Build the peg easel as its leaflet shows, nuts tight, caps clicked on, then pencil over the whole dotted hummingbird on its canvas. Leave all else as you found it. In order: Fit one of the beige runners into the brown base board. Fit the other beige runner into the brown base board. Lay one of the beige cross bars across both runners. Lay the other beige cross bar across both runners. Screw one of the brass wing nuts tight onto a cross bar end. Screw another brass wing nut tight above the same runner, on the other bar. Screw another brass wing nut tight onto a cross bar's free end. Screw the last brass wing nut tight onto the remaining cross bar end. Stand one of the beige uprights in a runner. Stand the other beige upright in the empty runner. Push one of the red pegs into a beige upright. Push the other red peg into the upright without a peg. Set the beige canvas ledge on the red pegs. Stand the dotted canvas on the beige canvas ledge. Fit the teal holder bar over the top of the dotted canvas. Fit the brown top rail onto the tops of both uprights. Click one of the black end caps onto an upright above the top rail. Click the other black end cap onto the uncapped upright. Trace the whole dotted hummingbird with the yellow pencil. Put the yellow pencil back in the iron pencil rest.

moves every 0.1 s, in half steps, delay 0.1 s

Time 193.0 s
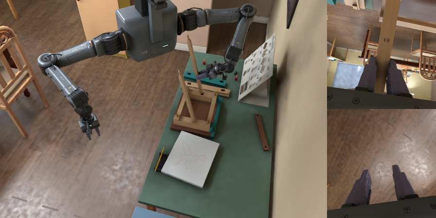C550 R402828486505600497410503456042e352745542 L552813586422557524471500404023e624738637

L505516498e502516501
L505518498
L505518498
L505516498
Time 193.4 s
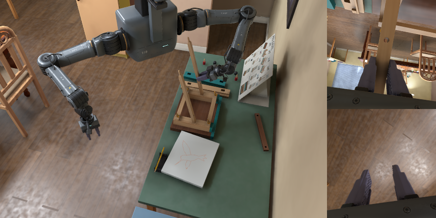C550 R402828487505600497410503456042e352745542 L553816585422558524471500404023e624740636

L503512499
L501508498
hold
hold
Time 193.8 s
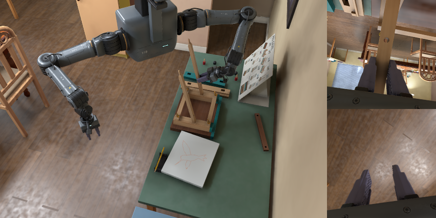C550 R402828487505600497410503456042e352745542 L553819585422557524471500404023e624741635

hold
L503504499
L505512498
L505520498
L505522498
